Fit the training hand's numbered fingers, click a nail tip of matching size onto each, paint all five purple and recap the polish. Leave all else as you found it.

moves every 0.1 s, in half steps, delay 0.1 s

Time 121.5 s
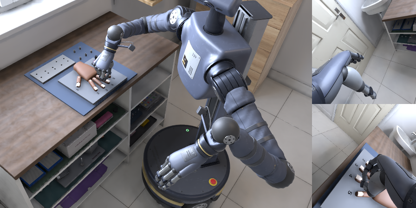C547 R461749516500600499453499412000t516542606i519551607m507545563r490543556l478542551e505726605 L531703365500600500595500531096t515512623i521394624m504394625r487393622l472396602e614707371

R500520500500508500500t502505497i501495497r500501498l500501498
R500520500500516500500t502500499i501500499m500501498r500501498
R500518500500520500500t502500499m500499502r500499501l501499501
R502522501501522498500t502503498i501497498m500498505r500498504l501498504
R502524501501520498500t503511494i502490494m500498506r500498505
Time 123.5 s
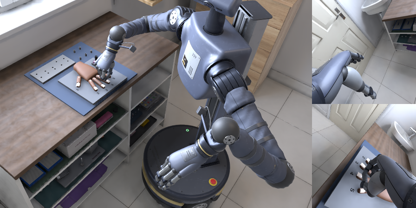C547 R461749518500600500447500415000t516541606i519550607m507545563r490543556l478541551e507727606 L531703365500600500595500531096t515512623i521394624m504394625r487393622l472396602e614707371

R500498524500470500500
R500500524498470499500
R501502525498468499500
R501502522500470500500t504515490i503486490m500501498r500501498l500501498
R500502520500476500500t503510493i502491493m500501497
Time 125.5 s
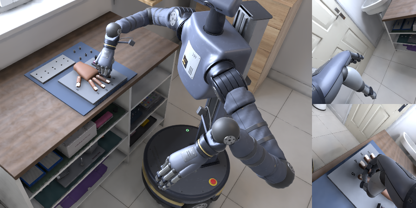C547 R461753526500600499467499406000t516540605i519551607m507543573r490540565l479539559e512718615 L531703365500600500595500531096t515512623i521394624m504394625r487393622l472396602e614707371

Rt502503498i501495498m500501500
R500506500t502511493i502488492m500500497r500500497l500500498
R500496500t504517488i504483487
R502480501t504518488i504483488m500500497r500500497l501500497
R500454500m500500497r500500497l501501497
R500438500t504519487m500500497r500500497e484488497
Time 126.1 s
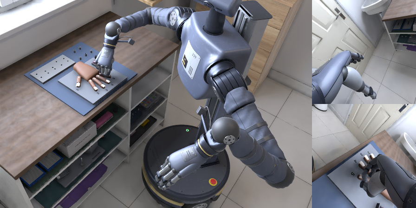C547 R461751527501600499467499405000t517541606i519550607m507543571r490540563l479539557e511718615 L531703365500600500595500531096t515512623i521394624m504394625r487393622l472396602e614707371

R500446500i504483487m500500497r500500497l500500498
R500466500m500500497r500500497l500500498
R499482502m500500497l500500498
Rt503516490i503486490m500500497r500501497l500501498
Rt502510494i502491494m500500497l500501498
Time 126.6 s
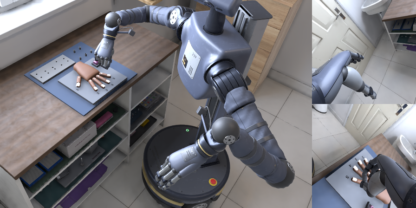C547 R461740527500600499467499405000t517541606i519550607m507543566r490540559l479540553e508715614 L531703365500600500595500531096t515512623i521394624m504394625r487393622l472396602e614707371

Rt502505497i501496497m500500497r500501497l500501498
Rt501502498i501499499
Rt501498502i500503504m500499503l500500499
Rt499485513i498522517m499498522r500500501
Rt498464519i499542519m498522553r500499504l501499502
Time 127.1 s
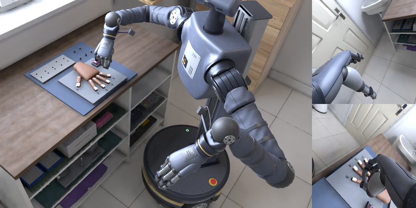C547 R461740527500600499467499405000t517540606i520551608m507543563r491541555l478541551e508715614 L531703365500600500595500531096t515512623i521394624m504394625r487393622l472396602e614707371

Rt499457514i504549509m499556556r500499507l500499503
Rt498464503i506532498m501556535r499499508l500499506
Rt500481498m501535509r499500506l500499504
Rt500492498m501517500
Rm500510500r500500502l500500502
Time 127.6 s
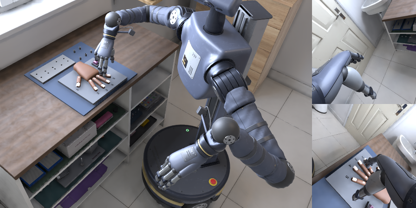C547 R461740527501600499467499405095t515490624i523604625m506596626r490540564l478539556e508715614 L531703365500600500595500531096t515512623i521394624m504394625r487393622l472396602e614707371

hold
R500500500500502500500t500504501i500496500m500496499l501500503
R496496505500512500500t500512501i500488500m500489499
R493494510500526500500t500513501i500490500m500489500
R493492510500540500500t500513500i500494498m500487500
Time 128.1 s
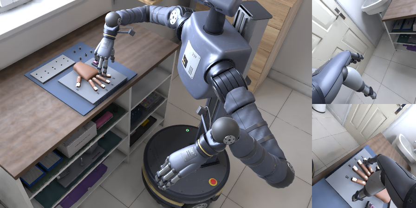C547 R460739527501600499461499408084t515496624i524594627m506597625r490540566l479539560e508714615 L531703365500600500595500531096t515512623i521394624m504394625r487393622l472396602e614707371

R493492510502550501500t500512500i500491499m500488500
R492492512502556501500t500513500i500488500m500488500
R492492512500560500500t500513500i500487500m500488500
R487494518500562500500t500503500i500498500m500498500
R481496526500562500500t501514498i500494499m500494498r500501498l500500498
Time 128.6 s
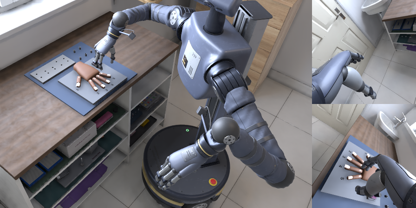C547 R459737530500600499425500434051t515514624i524580625m506580625r490540566l479539560e509713616 L531703365500600500595500531096t515512623i521394624m504394625r487393622l472396602e614707371

R477496529500562500500t500503500i500496500m500496500r500501500l500499500
R477496529501562498500t500502500l500500501
R477498529501562498500t500508499i500495500m500496500r500500499l501500500
R477498529500562500500t500499500i500500501m501500500r500499500l500501500
R479500530500560500500i500501500
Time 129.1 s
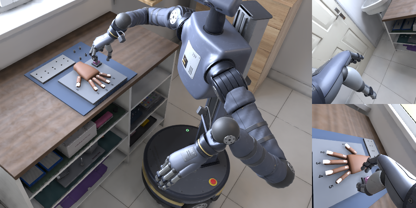C547 R453736538500600499401500487037t515522624i524574625m506574625r490541566l479539560e506718611 L531703365500600500595500531096t515512623i521394624m504394625r487393622l472396602e614707371

R480502528501560498500m500501501r500500501e467504476
R481504526501562498500e461480484
R480502528503562499500l500499500e459464489
R479502526502558501500e459436503
R480502524500554500500e460412510
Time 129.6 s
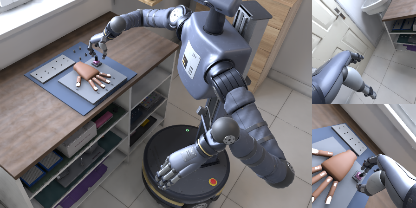C547 R447737546501600499410501544040t515520624i524575625m506574626r490540566l478539560e497716606 L531703365500600500595500531096t515512623i521394624m504394625r487393622l472396602e614707371

R487502518498548499500e462404502
R497502507499544497500e461410493
R501502503501542498500e465424486
R500500500500540500500e469434481
R500500500500538500500e473444478
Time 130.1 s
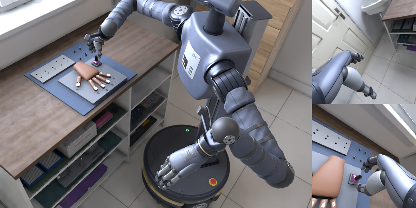C547 R445737550501600499439501579040t515519624i524575625m506574626r490540566l478539560e486693606 L531703365500600500595500531096t515512623i521394624m504394625r487393622l472396602e614707371

R499500502500532500500e479460479
R500502500500520500500
R500502500500510500500e493488492
Re497492496
hold
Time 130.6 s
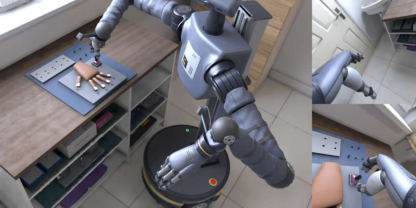C547 R445738550500600499460501592040t515519624i524575625m506574626r490540566l478539560e482684602 L531703365500600500595500531096t515512623i521394624m504394625r487393622l472396602e614707371

hold
R500504500m500498499
R501514498t500504500i500496500m500494499e498494499
R501524498m500495500e497494496
R501530498t500504500i500496500m500496500e497502496
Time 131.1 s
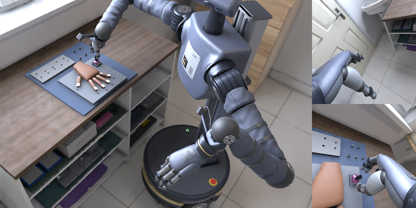C547 R445739550500600499460501592037t515520624i524574625m506572625r490540566l478539560e482683601 L531703365500600500595500531096t515512623i521394624m504394625r487393622l472396602e614707371

R502530501t500503500i500496500m500496500e497504496
R500518500t499503500i500496500m500495500e500506500
R500504500500498500500t499503500i500496500m500496500e500502500
R500500500500486500500t500503500i500496500m500495500
R501500503500474500500t500503500i500496500m500495500
